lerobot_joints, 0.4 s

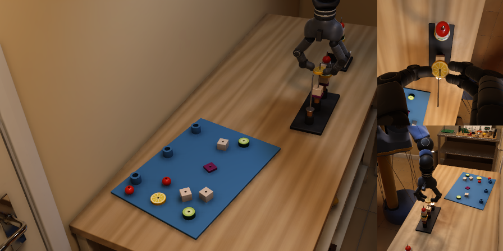R joints 13 132 -84 88 -23 42 -69, 84 -1066 158, 0 0 -100, -83 55 0, 30, tips 0 -28 158, 15 25 160, -15 23 159. Torso joints 672. Base. Camera 545 177 897, -3 -81 -58, -99 9 -8
{"j1.pos": 12.6, "j2.pos": 132.3, "j3.pos": -84.3, "j4.pos": 88.2, "j5.pos": -23.3, "j6.pos": 42.3, "j7.pos": -68.9, "grip.pos": 19, "thumb_x.pos": 0.0, "thumb_y.pos": -27.9, "thumb_z.pos": 158.1, "index_x.pos": 15.2, "index_y.pos": 25.1, "index_z.pos": 160.0, "middle_x.pos": -15.2, "middle_y.pos": 23.1, "middle_z.pos": 159.5, "t1.pos": 671.7, "forward.pos": 0.0, "left.pos": 0.0, "turn_left.pos": 0.0}

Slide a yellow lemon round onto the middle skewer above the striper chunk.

{"j1.pos": 13.6, "j2.pos": 128.9, "j3.pos": -85.7, "j4.pos": 88.3, "j5.pos": -22.1, "j6.pos": 38.6, "j7.pos": -68.2, "grip.pos": 10, "thumb_x.pos": 0.0, "thumb_y.pos": -23.8, "thumb_z.pos": 156.2, "index_x.pos": 15.2, "index_y.pos": 22.3, "index_z.pos": 159.3, "middle_x.pos": -15.2, "middle_y.pos": 19.4, "middle_z.pos": 158.2, "t1.pos": 671.8, "forward.pos": 0.0, "left.pos": -0.1, "turn_left.pos": 0.0}
